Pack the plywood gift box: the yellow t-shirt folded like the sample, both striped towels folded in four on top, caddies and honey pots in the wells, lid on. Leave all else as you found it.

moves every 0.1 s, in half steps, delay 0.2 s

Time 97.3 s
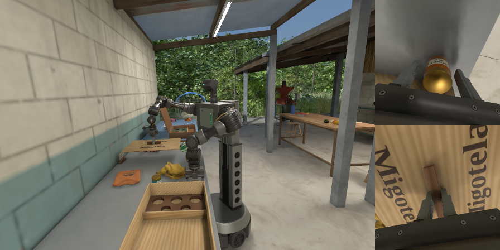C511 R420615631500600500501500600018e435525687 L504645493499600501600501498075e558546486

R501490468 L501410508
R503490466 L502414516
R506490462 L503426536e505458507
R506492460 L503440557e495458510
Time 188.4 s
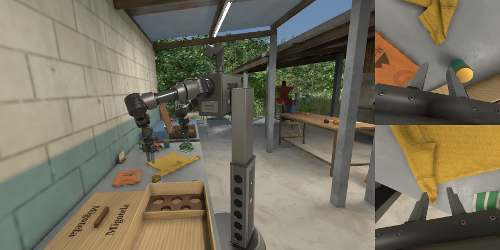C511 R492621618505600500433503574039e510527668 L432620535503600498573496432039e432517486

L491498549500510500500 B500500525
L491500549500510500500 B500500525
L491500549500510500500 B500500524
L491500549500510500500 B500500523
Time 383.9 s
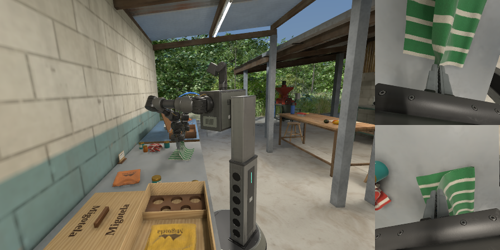C511 R482625692488599493597510480002e544530702 L473630623503600508598499479002e433525584

R461550508506502503500 L467540507496500496500e494544483
R461550506 L467542507496500496500
R461552508504500504500 L467542505496500498500
R463554507504500504500 L469544505496500500500
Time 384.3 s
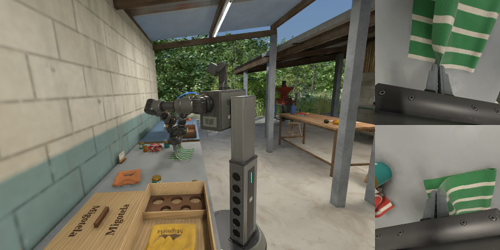C511 R474635693486599496597513480002e537538693 L466638625506600506598495479002e432532581

R471548507506500503500 L475538506
R478540504504500502500 L481534506498500500500
R485530505 L485524505
R490522501502502502500 L492518501
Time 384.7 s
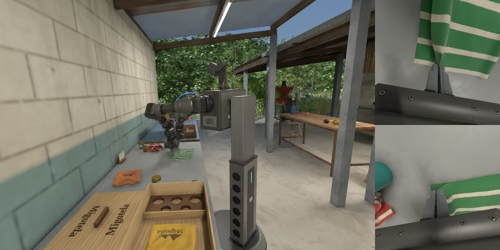C511 R467645695485599499597515480002e531547683 L460646626507600503598494479002e433538582

R494512501 L496508500
hold
R500500500
hold
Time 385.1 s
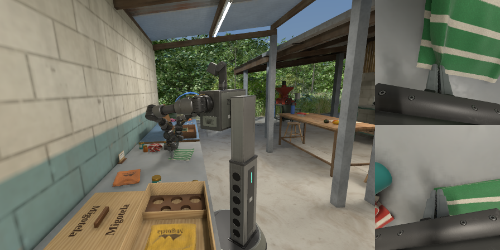C511 R465649695484599500597516480002e530551679 L459649626507600503598494480002e433540582

hold
R496498500500500500511 L494500501498500500510
R492498501500500500523 L490500503498500502522
R490498501e490506483 L485500505
R492498503500500498528e490506479 L486498503500500500514
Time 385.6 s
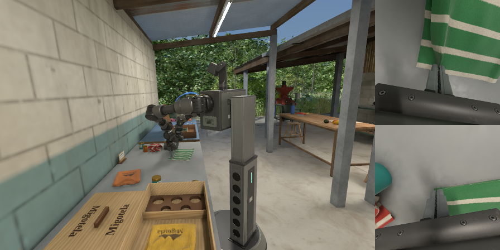C511 R465648695484599500597516480003e529551678 L458649626507600502598494480015e433540582

R490498503e490508475 L484498502
R490496501e491510473 L485498505
R494498499 L492500503500500502500
hold
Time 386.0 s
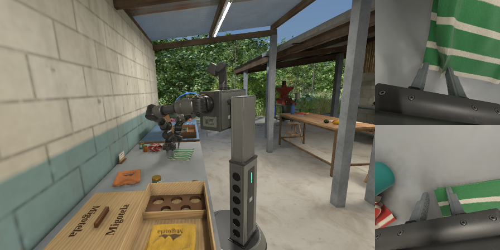C511 R463648696484599500597515480037e527553674 L455649627506600502598494480036e433539582

hold
hold
hold
hold
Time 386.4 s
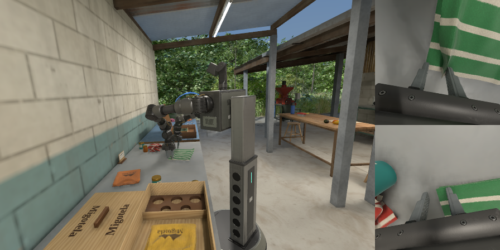C511 R462648696485599500597515480037e527553672 L455649627505600502598495480036e433539582

R502482500 L502496498500500500493
R504466500 L506492499502498502483
R508452503 L508492499502498504500
R512454499 L510494497502500504483
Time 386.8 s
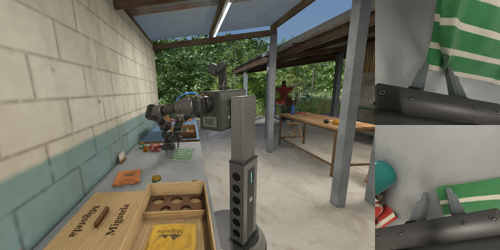C511 R462646695485599500597515480037e527552673 L455648627505600502598495480034e433539582

R514454499 L510496497
R516454500 L510498497500500504495
R518454500 L508500497500500504495
R518458500 L510500497
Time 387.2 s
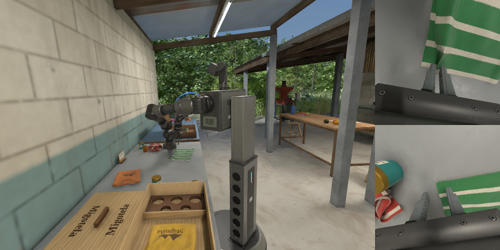C511 R465636695484599500597515480037e531541685 L457647627503600503598498480002e433538582

R512472499 L506500497502500502500
hold
hold
L500500500
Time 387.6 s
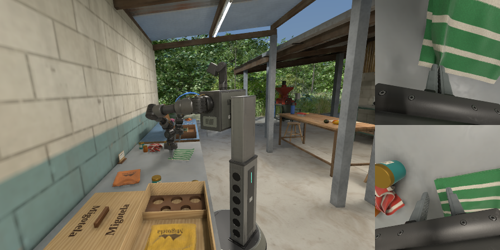C511 R467630696484599500597515480037e534536690 L458647626501600504598500480002e433539583

hold
hold
R502500500
hold
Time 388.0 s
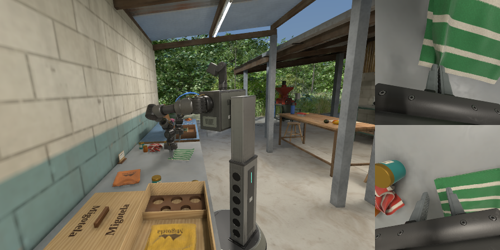C511 R467631695484599500597515480037e534536690 L458647626501600504598500480002e433539583

hold
hold
L498498500499500506500
L496492502503500512500
L496488502504500522500
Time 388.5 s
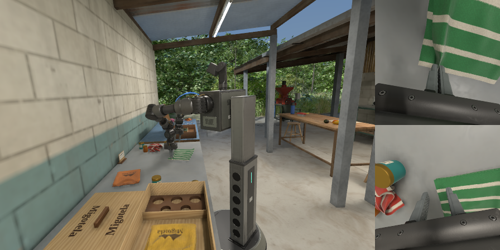C511 R467631695484599500597515480037e534536690 L458647626500600504598501480002e433539583

L494484501505500529500
L494482503505500533500
L490480503507500533500
L492484503505500529500
